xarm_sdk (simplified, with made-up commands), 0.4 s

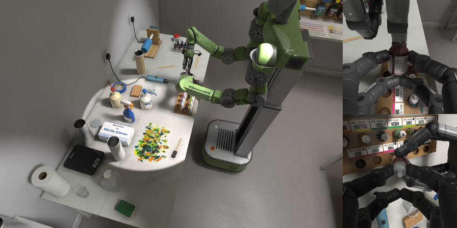R 496 -106 213, -1 47 -88, 6 88 47, 12, tips 18 -14 146, 18 14 146, -18 6 143, -18 -6 143. L 476 -74 171, 0 -88 -48, -100 0 0, 19, tips 18 15 147, 18 -20 147, -18 -5 142, -18 5 142. Base. Camera 319 1092 1328, 14 -56 -82, -97 -25 1
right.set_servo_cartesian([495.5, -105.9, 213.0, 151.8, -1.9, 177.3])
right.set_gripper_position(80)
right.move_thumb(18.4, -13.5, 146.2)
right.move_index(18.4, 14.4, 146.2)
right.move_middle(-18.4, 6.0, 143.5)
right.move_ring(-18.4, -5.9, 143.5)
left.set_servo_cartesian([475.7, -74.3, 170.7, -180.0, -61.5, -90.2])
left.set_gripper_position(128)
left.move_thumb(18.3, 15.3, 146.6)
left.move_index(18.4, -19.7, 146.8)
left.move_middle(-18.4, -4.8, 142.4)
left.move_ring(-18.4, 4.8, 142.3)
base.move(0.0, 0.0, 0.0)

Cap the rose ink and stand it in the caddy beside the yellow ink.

right.set_servo_cartesian([487.4, -117.3, 206.2, 161.8, -22.0, 131.7])
right.set_gripper_position(0)
right.move_thumb(18.3, 16.4, 127.9)
right.move_index(18.4, -27.2, 118.6)
right.move_middle(-18.4, -26.4, 120.2)
right.move_ring(-18.4, 26.4, 120.2)
left.set_servo_cartesian([476.0, -74.5, 171.0, -180.3, -61.6, -89.9])
left.set_gripper_position(30)
left.move_thumb(18.6, -15.1, 129.3)
left.move_index(18.4, 23.4, 120.8)
left.move_middle(-18.4, 23.7, 123.0)
left.move_ring(-18.4, -23.7, 122.9)
base.move(0.1, 0.0, 0.0)
